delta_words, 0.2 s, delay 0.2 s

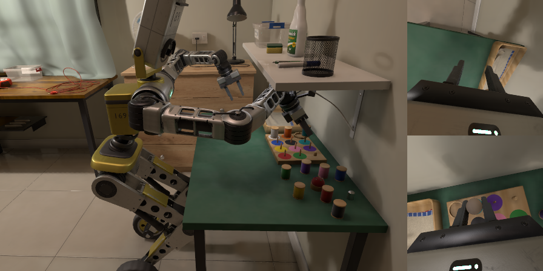R 386 418 931, 58 82 -1, -2 0 -100, 29. L 158 382 1306, 42 91 -2, 90 -42 -6, 49. Base. Camera 1212, -1 42 91, 100 3 0

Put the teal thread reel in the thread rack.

R right 2 away 6 tipaway 0 close 29 L right 0 B500500500
